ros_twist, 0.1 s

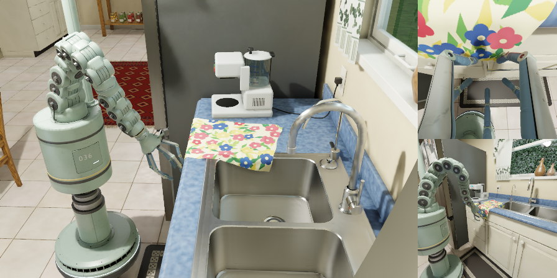R 462 233 817, 43 41 -81, -6 -88 -48, 77, tips 0 -45 192, 43 -14 191, 26 36 191, -26 36 192, -43 -14 191. Camera 1551 -505 1707, -66 56 -49, 66 75 -2

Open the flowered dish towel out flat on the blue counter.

twist: {linear: {x: 0.022, y: 0.013, z: -0.094}, angular: {x: 0.17, y: -0.20, z: 0.02}}
gripper: {position: 0.077}
thumb: {thumb_x: 0.000, thumb_y: 0.000, thumb_z: 0.000}
index: {index_x: 0.000, index_y: 0.000, index_z: 0.000}
middle: {middle_x: 0.000, middle_y: 0.000, middle_z: 0.000}
ring: {ring_x: 0.000, ring_y: 0.000, ring_z: 0.000}
little: {little_x: 0.000, little_y: 0.000, little_z: 0.000}
